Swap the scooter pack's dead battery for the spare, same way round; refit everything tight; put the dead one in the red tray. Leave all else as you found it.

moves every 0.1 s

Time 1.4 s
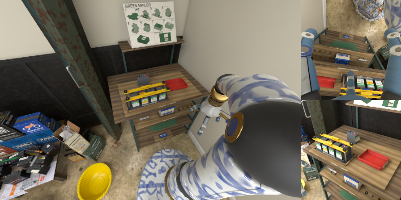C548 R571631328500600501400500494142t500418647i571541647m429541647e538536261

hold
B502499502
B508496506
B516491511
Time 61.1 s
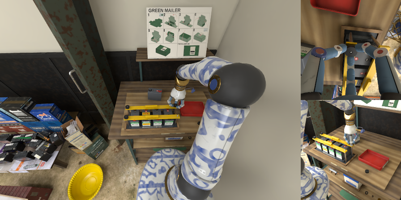C548 R541644366500600500466500406021t500482646i516509646m484509645e546543294

R501499500500486500500
hold
hold
Rt500509496i488491493m512496494
R501499499500506500500t500503499i496497498m504499498
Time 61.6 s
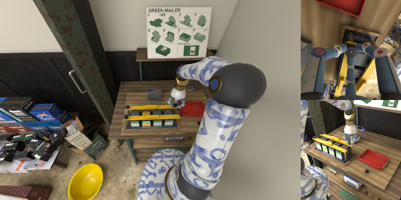C548 R541644366500600500478500402021t500482646i516509646m484509645e546543294

R501499499500527500500t500499500i501500500m499500500
R500499499500549499500t500499500i501501500m499500500
R500499500500560499500t500499500i501501500m499501500
R500499500501562499500t500498500i502502500m498501500
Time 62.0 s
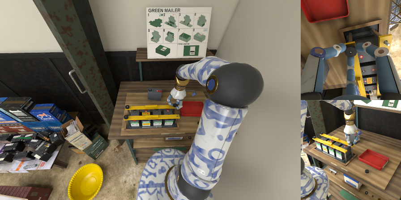C548 R541644366500600500428500431025t500480646i518510646m482510646e544543294

R500500500501562500500t500497500i502502500m498501500
R500500500500562500500
R500500500500562500500t500498500i502501500m498501500
R500500500500562499500t500498500i502501500
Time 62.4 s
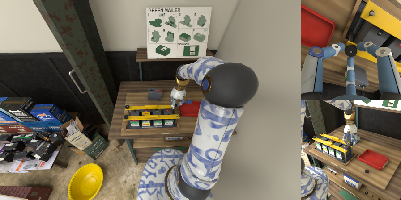C548 R541644366500600501401500513031t500476646i520512646m480512646e541542294

R500500500500562500500
R500500500500562500500
R500500500500562500500m499501500
R500499500500562500500m499501500
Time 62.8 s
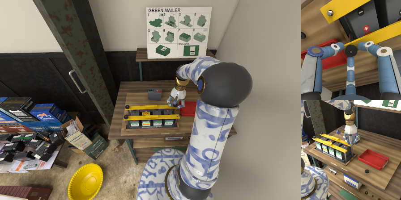C548 R541644366500600500448500586034t500475646i522512646m479512646e539542294

R500500500500562500500m499501500
R500500500500562499500m500500501
R500500500500562499500
R500499500500562500500
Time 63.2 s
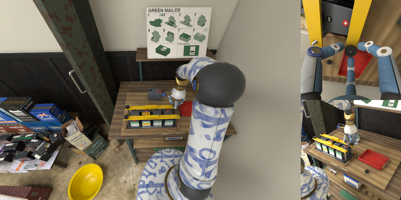C548 R541644366500600500524500597034t500475646i522512646m478513646e536543294

R500500500500562500500
R500500500500562500500e489500501
R500500500500561499500
R500499500500562499500
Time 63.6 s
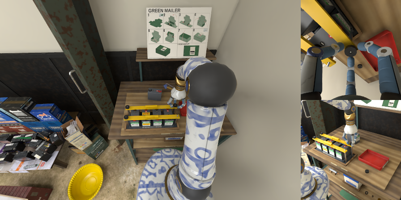C548 R541644366500600500595500531034t500475646i522512646m478513647e532543295

R501500500501562499500
R500500500501562499500
R499500499500562500500
R500500500500561500500
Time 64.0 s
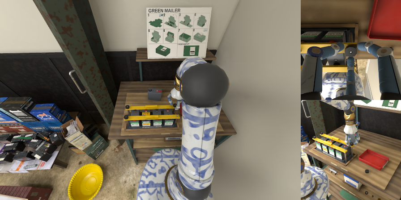C548 R541644366500600500583500445034t500475646i522512646m478513647e529543295

R500500500500561500500
R500499500500558499500
R500499500500537499500
R500500500500514500500
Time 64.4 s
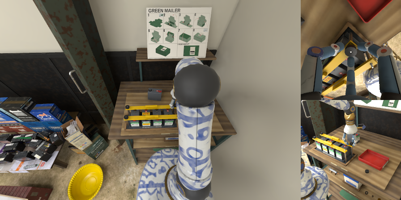C548 R541644366500600500523500403034t500475646i522512646m478513647e525544295

hold
hold
Rt500502501i498499501m503498500
R500500500500498500500t500504501i496498501m505497500
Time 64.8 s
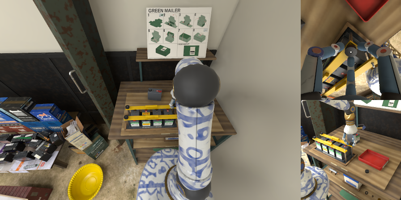C548 R541644366500600500521500402032t500476647i521512647m479512647e525544295

R500500500500496500500t500504500i496498500
R500500500500492500500
R500500500500472500500t500505498i494496497m506497497
R501500500500452500500t500510496i488493494m512493494
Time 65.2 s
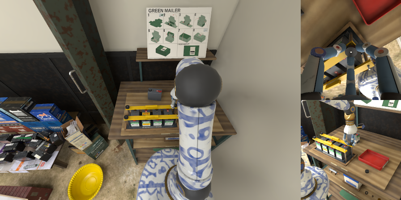C548 R541644366500600500548500412023t500480646i517510646m483509646e526544295

R501499500500441500500t500511496i486492493m514493493
R501499500500439501500t500511495i486491492m516493492
R501499500500438501500t500512494i485490491m518493491
R500499500500438501500t500513494i485489491
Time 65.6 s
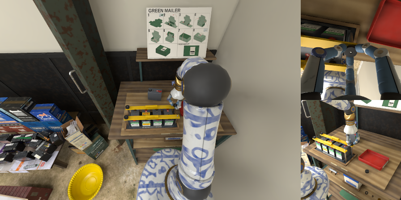C548 R541644366500600500598500482021t500481646i515510646m483507646e530543295

R500499500500438500500
R501498500500439500500m518494491
R501498500500439501500
R501499500500439501500
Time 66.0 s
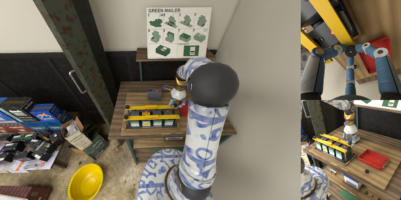C548 R541644366500600500576500564021t500481646i516509646m484508646e534543294

R500499500500438501500
R500499500500438500500
R500499500500438500500
R500499500500438500500
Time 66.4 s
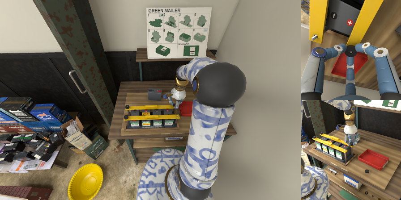C548 R541644366500600501497499600021t500481646i516509646m484508646e536543294

R500499500499439501500
R500499500499439501500
R500499500500439500500m518495491
R500499500500438500500
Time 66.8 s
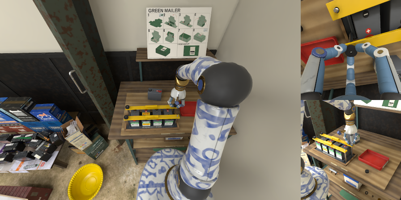C548 R541644366500600500421500561021t500482646i516510646m484508646e539543294

R500499500500438500500
R500499500500439501500
R500499499500439501500
R500499499500438500500
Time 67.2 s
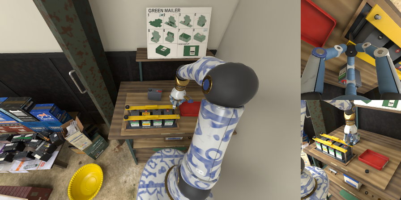C548 R541644366500600500403500477021t500482646i516510646m484509646e542543294

R500499499500438500500
R500499499499438500500
R501499499499439500500
R501499499500443500500
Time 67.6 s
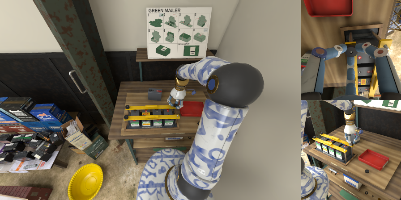C548 R541644366500600500457500410021t500482646i516510646m484509646e545543294

R501499499500463500500
hold
R501499499500498500500
hold
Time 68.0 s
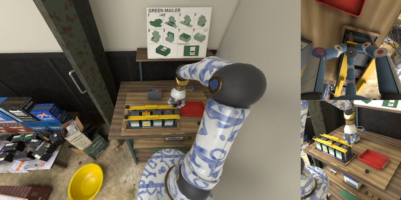C548 R541644366500600500478500402021t500482646i516510646m484509646e546543294

Rt500509496i487492494m514496494
R501499499500502500500t500503499i496497498m505499498
R501499499500506500500t500499500i501500500m499500500
R501499499500525500500t500499500i501501500m499501500
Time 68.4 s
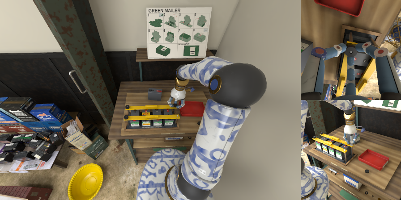C548 R541644366500600500472500404024t500480646i518510646m482510646e546543294

R501499500500546500500t500499500i501501500m499501500
R500499500500557500500t500498499i502501499m499501499
R500500500500559499500t500497499i503502499m497501499
R500500500500558499500t500497500
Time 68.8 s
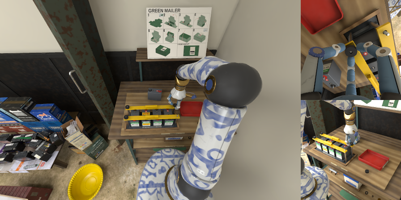C548 R541644366500600500411500454029t500477646i520511645m480511646e544543294

R500500500500558500500i502501500
R500500500500558500500t500498501i501501501m498501501
R500500500500558500500i501501501
R500500500500558499500
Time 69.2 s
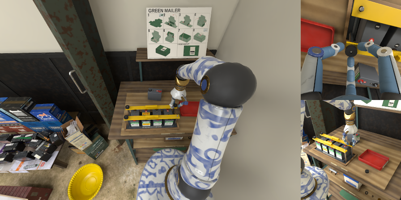C548 R541644366500600500406500535034t500475646i522513646m478512646e541543294

R500500500500558499500t500499500
R500500500500558500500
R500500500500558500500
R500499500500558500500
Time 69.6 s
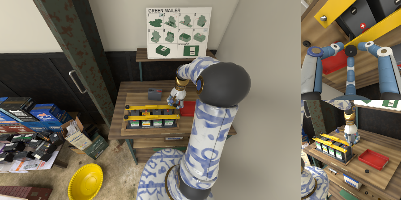C548 R541644366500600500465500594034t500474646i522513646m478512647e539543294

R500499500500558499500
R500500500500558499500
R500500500500558500500
R500500500501558500500
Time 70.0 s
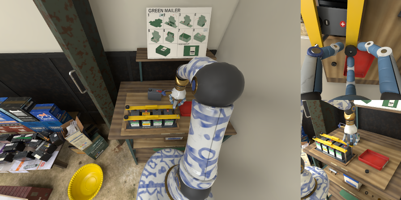C548 R541644366500600500546500589034t500474646i522513646m478512647e536543294

R500500500500558499500
R500500499500559499500
R500500500500558500500
R500499500501558500500
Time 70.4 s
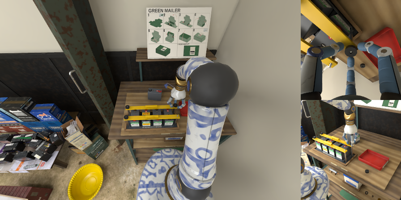C548 R541644366500600500597500524034t500474646i522513646m478512647e533543294

R501500500500558499500e489501500
R500500500500558499500
R500500500500558499500
R500499500500558500500
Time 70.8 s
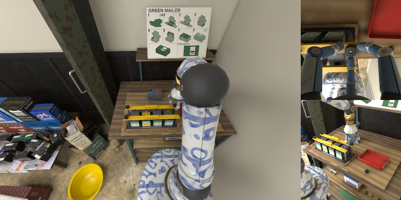C548 R541644366500600500583500444034t500474646i522513646m478512647e529543295

R500500500500554500500
R500500500500535499500
hold
R500499500500502500500
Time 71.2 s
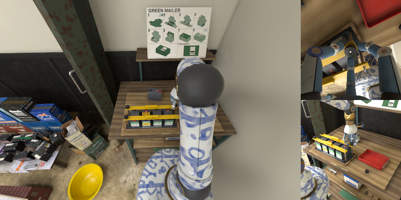C548 R541644366500600500553500415034t500474646i522513646m478512647e527544295

hold
R500500500t500503500i498499500m502499500
R500500500500499500500t500505500i496498500m504498500
R499500500500498500500m504498500
R499500500500496500500t500505500i496497500m504498500
